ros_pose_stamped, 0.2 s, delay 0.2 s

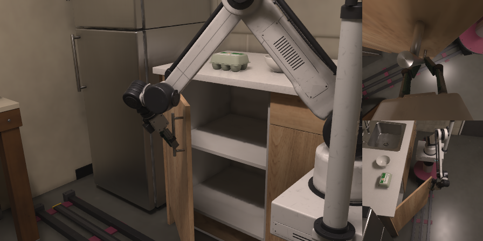R 632 53 197, -15 -50 -85, -96 30 -1, 13. Camera -282 979 724, 65 -69 -32, -74 -67 -4
pose: {position: {x: 0.6320, y: 0.0527, z: 0.1966}, orientation: {x: 0.570, y: -0.775, z: 0.164, w: 0.218}}
gripper: {position: 0.0127}

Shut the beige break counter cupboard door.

pose: {position: {x: 0.5660, y: -0.0420, z: 0.1976}, orientation: {x: 0.605, y: -0.747, z: 0.176, w: 0.213}}
gripper: {position: 0.0000}
